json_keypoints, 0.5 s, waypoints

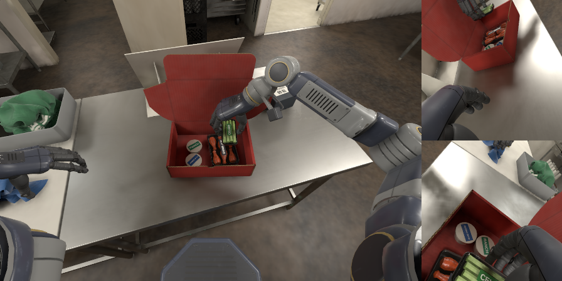R 467 -53 135, -1 0 -100, -1 100 0, 43, tips 15 13 124, 21 71 126, 4 71 125, -12 71 122, -27 67 109. L 292 396 148, 0 0 -100, -58 82 -1, 96, tips 15 16 121, 21 -110 122, 4 -110 123, -13 -111 120, -28 -108 99. Base. Head 0 55. Camera 105 1 605, 57 0 -82, 0 -100 0
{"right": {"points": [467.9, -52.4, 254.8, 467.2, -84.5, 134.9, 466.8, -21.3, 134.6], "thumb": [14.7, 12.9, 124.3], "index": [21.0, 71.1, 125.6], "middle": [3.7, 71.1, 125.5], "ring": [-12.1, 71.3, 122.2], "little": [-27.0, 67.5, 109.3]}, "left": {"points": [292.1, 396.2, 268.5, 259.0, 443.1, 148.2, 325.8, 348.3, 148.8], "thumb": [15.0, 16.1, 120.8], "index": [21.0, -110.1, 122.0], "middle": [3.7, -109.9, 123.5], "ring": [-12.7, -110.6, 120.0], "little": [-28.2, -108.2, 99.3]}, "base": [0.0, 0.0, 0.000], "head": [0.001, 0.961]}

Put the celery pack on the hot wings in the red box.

{"right": {"points": [468.9, -41.8, 255.0, 469.7, -65.6, 135.0, 468.5, -17.4, 135.1], "thumb": [13.9, 28.9, 122.3], "index": [20.9, 64.6, 124.3], "middle": [3.9, 65.4, 124.0], "ring": [-12.4, 67.9, 121.2], "little": [-27.1, 68.1, 109.3]}, "left": {"points": [291.8, 395.8, 269.0, 258.8, 442.7, 148.7, 325.5, 347.9, 149.3], "thumb": [15.0, 16.8, 120.2], "index": [21.0, -110.0, 122.0], "middle": [3.8, -109.4, 123.7], "ring": [-12.7, -110.0, 120.3], "little": [-28.3, -108.1, 99.4]}, "base": [0.0, -0.1, 0.000]}
